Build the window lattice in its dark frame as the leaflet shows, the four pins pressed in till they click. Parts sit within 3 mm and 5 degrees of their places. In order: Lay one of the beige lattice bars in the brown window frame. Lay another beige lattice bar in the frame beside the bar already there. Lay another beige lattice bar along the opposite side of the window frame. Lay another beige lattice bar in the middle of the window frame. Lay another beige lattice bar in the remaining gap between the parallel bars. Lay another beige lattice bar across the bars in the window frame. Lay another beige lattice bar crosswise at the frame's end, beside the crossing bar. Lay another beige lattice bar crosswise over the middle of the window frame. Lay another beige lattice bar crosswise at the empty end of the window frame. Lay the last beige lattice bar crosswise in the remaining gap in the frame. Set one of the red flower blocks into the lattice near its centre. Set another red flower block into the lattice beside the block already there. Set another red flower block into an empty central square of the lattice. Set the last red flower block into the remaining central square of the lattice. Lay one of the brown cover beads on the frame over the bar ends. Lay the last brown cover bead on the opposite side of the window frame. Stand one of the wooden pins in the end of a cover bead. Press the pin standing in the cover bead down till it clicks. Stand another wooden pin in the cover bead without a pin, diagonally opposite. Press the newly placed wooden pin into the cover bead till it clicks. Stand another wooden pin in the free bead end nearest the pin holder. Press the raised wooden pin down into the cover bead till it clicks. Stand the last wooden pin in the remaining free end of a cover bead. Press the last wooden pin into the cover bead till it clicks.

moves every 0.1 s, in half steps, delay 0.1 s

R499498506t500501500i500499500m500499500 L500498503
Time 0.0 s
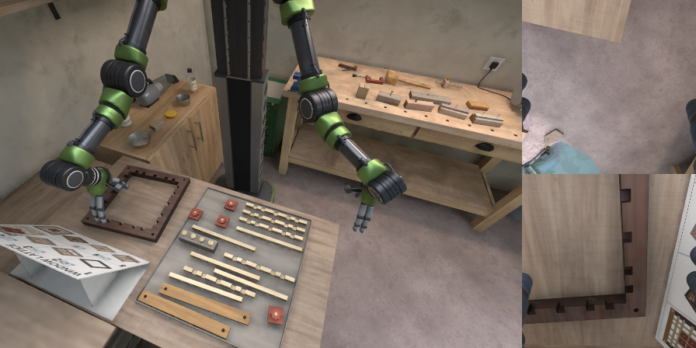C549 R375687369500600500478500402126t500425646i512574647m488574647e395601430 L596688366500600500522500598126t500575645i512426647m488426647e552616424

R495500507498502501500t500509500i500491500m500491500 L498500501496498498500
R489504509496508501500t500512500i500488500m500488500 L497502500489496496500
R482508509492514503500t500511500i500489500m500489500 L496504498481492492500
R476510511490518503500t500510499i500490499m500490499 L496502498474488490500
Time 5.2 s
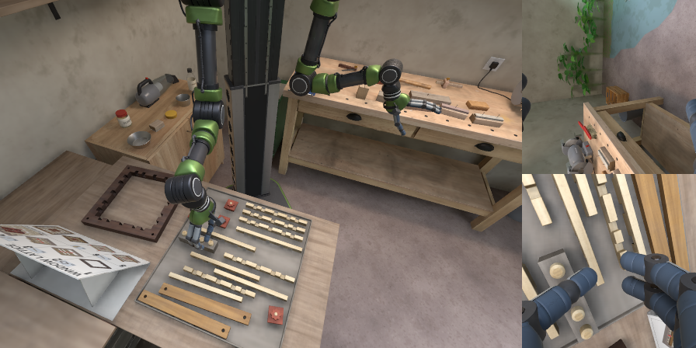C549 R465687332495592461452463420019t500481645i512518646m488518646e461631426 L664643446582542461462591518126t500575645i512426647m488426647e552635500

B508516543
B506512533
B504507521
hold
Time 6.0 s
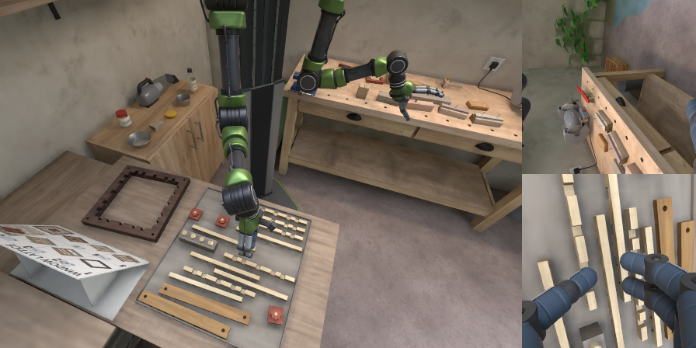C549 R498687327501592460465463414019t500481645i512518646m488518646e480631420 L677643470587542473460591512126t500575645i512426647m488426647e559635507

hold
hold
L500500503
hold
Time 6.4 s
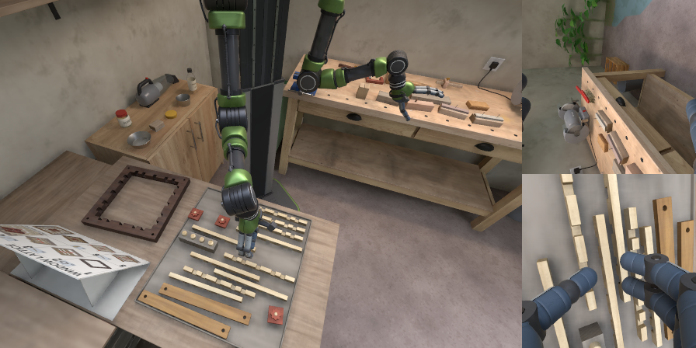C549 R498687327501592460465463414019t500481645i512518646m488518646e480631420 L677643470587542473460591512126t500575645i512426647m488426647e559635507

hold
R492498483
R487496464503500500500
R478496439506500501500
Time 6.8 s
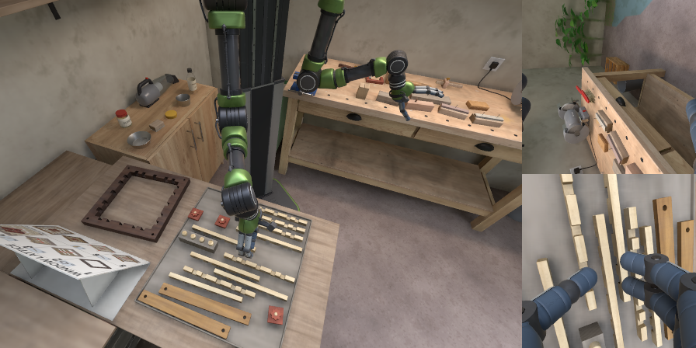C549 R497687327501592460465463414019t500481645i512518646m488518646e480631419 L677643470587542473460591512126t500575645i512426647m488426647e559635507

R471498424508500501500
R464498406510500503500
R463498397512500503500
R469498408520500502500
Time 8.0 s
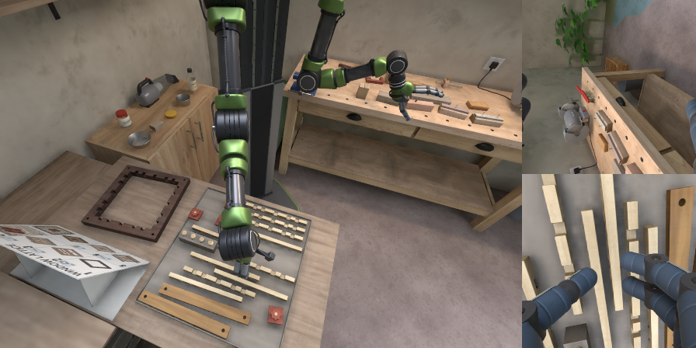C549 R496696318496599486467485407020t500481645i512518646m488518646e482618393 L677643470587542473460591512126t500575645i512426647m488426647e558635507

R515558539
R507544522
R503528513
R501514507
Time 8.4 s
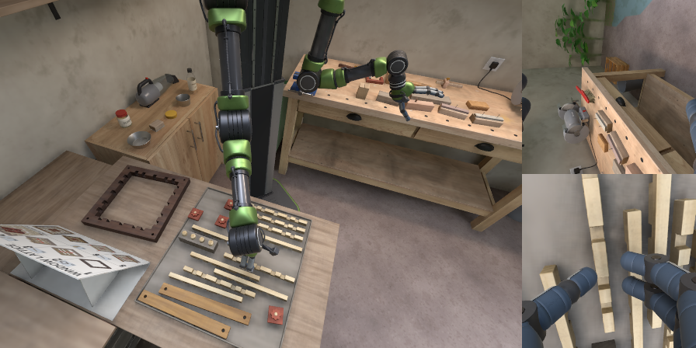C549 R499707326496599488467487407020t500481645i512518646m488518646e484620397 L677643470587542473460591512126t500575645i512426647m488426647e559635507

R501504504500500500500
hold
hold
R498498501
hold
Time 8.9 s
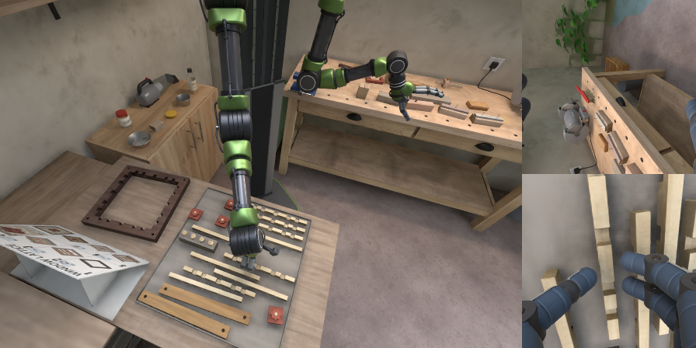C549 R499709326496599488467488407020t500481645i512518646m488518646e484620396 L677643470587542473460591512126t500575645i512426647m488426647e559635507

hold
R498504501
R498512501
R500520503
R500522503
R500520503
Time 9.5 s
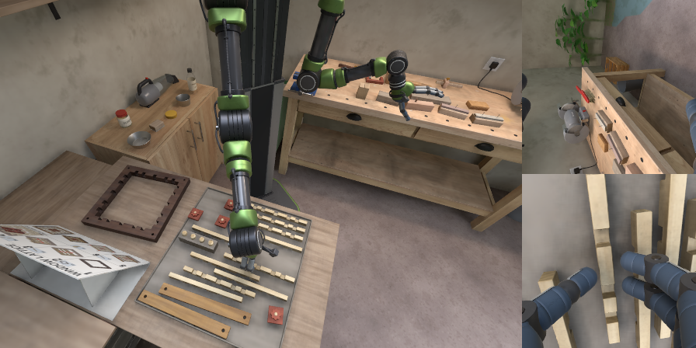C549 R499711326496599488467488407020t500481645i512518646m488518646e484619395 L677643470587542473460591512126t500575645i512426647m488426647e559635507

R500516503
R501512502
hold
R500502500500500500500
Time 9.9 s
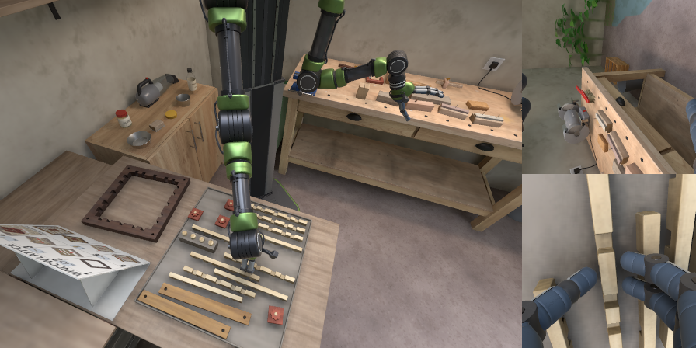C549 R499714326496599488467488407020t500481645i512518646m488518646e484618393 L677643470587542473460591512126t500575645i512426647m488426647e559635507

hold
hold
hold
Rt500503500i500496500m500496500
R500498503t500504500i500495500m500495500
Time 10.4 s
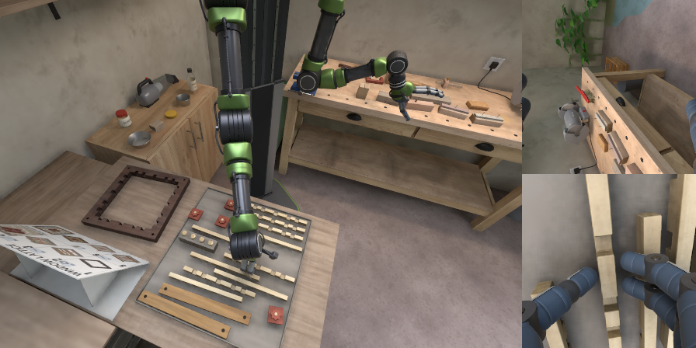C549 R499715326496599489467488406020t500481645i512518646m488518646e484617392 L677643470587542473460591512126t500575645i512426647m488426647e559635507

hold
Rt500504500i500495500m500495500
Rt500499500i500495500m500495500
Rt500505498i500496498m500496498
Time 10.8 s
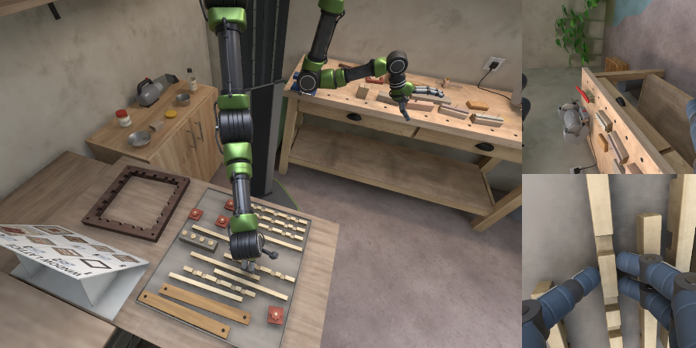C549 R499715326496599489467488407012t500485645i512514647m488514647e484617392 L677643470587542473460591512126t500575645i512426647m488426647e559635507

Rt500517492i500487494m500487494
Rt500529484i500480489m500480489
Rt500530483i500478489m500478489
hold
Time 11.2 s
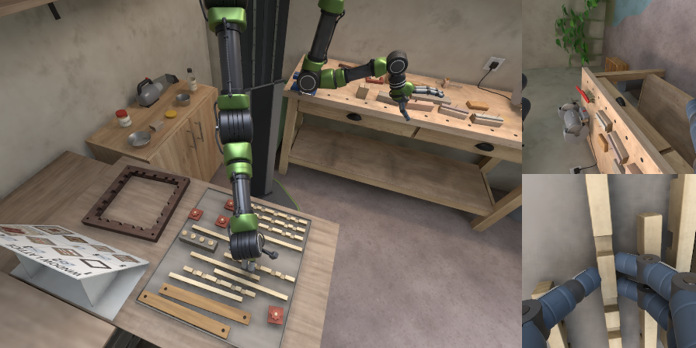C549 R499715326496599489467488406008t500486644i512512646m488512646e484617392 L677643470587542473460591512126t500575645i512426647m488426647e559635507

Ri500477489m500477489
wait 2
R500484503
R497468502
R491446502500502500500
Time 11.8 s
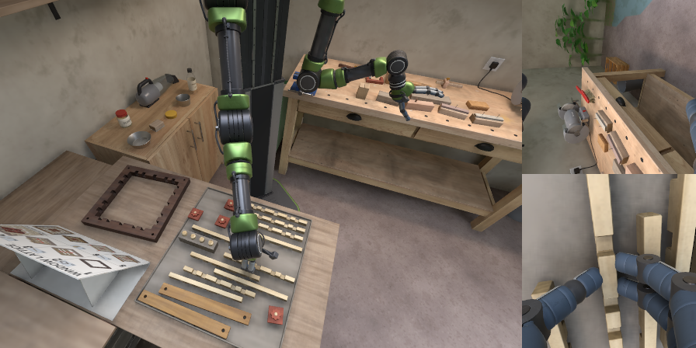C549 R499714326496599489467488406008t500487644i512512646m488512646e484617392 L677643470587542473460591512126t500575645i512426647m488426647e559635507

R477432500500504500500
R444430496499512498500
R410436492497518500500
R383456493497522500500
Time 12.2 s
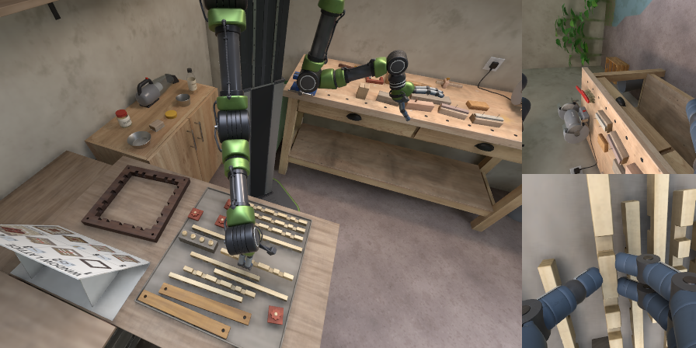C549 R496704326496599488464488407008t500487644i512512646m488512646e482621398 L677643470587542473460591512126t500575645i512426647m488426647e559635507

R371474497496524501500
R366490504496524501500
R363496510496522501500
R364498518494520502500
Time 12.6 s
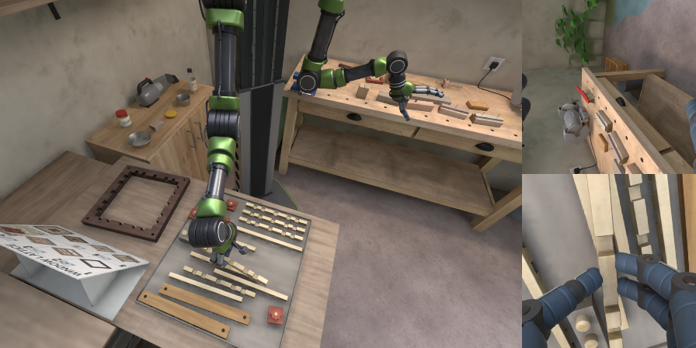C549 R474698324494599487452486414008t500487644i512512646m488512646e474623401 L677643470587542473460591512126t500575645i512426647m488426647e559635507

R366498524494520502500
R368498529494518502500
R369498534494516502500
R370498541494514505500
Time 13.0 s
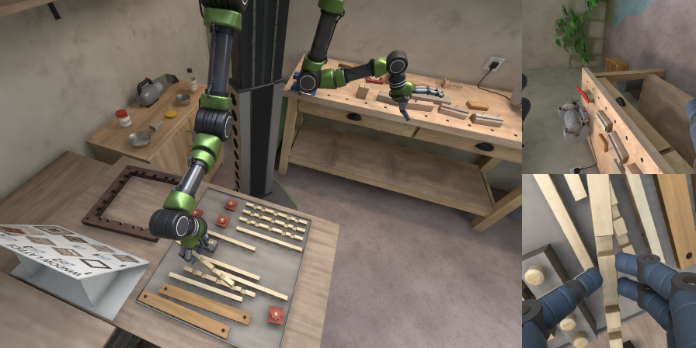C549 R451698327492598484442483421008t500487644i512512646m488512646e465625405 L677643470587542473460591512126t500575645i512426647m488426647e559635507

R373500549494512505500
R376498556494510505500
R378498562494508505500
R382498570495504507500t500527485i500477488m500477488
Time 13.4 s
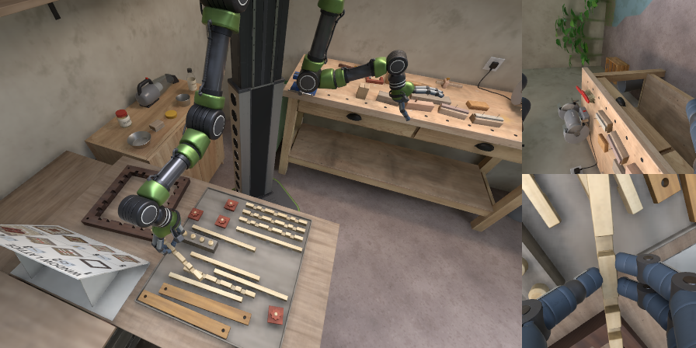C549 R428699335490598481436479426008t500487644i512512646m488512646e458626409 L677643470587542473460591512126t500575645i512426647m488426647e559635507

R385498574495502507500
R392498582495500507500
R395498587496496508500
R402498595498492507500
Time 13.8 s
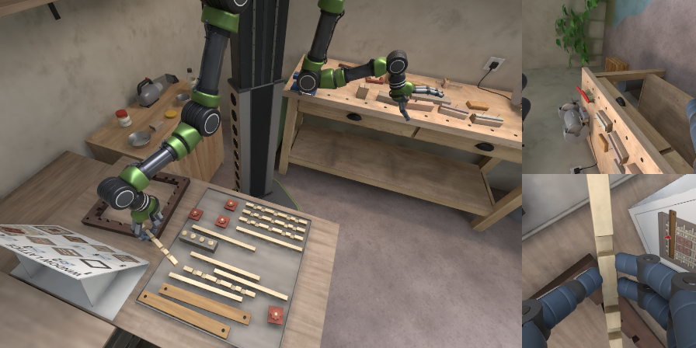C549 R408698347486597478436475428008t500487644i512512646m488512646e453627416 L677643470587542473460591512126t500575645i512426647m488426647e559635507

R408498600501490507500
R416498607502486506500
R422498612502482506500
R433498619504476505500
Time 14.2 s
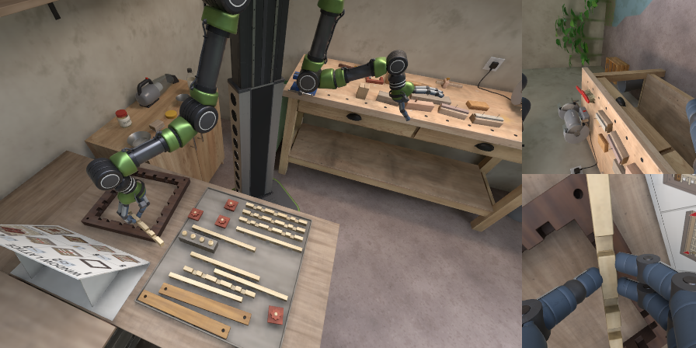C549 R391698363484596476441472425008t500487644i512512646m488512646e450629423 L677643470587542473460591512126t500575645i512426647m488426647e559635507

R442498624508472504500
R453498628511468501500
R464500630513464497500
R478506624515464496500
